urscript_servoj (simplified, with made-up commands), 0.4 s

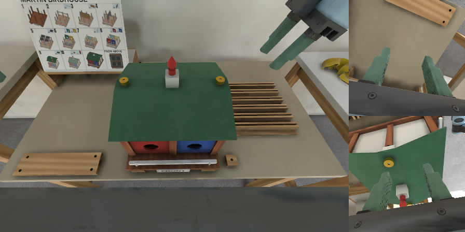R joints 143 53 -98 103 -58 85 140, 474 -218 1123, 0 35 -94, -100 -1 -1, 50. L joints 142 72 -94 107 -75 109 -134, 425 411 1104, 0 0 -100, -16 99 0, 50. Torso joints 420. Base. Head 0 56. Camera 179 0 1316, 57 0 -82, 0 -100 0
right: servoj([2.4950, 0.9323, -1.7061, 1.7917, -1.0086, 1.4795, 2.4405])
right: rq_move(140)
left: servoj([2.4784, 1.2634, -1.6359, 1.8689, -1.3172, 1.8939, -2.3391])
left: rq_move(139)
set_torso([0.420])
set_base([0.000, 0.000, 0.0000])
set_head([-0.0016, 0.9700])

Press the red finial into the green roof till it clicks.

halt
